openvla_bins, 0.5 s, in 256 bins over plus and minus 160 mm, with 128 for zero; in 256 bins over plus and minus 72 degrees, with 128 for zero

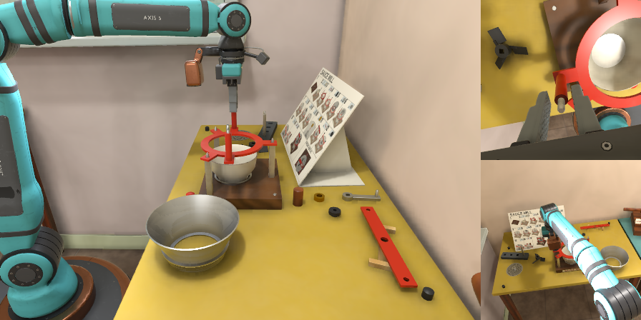R -19 -153 911, 1 90 43, -4 43 -90, 27. Base. Camera 455, -2 -90 -43

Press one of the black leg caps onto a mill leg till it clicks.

80 96 188 142 168 161 63 128 128 128
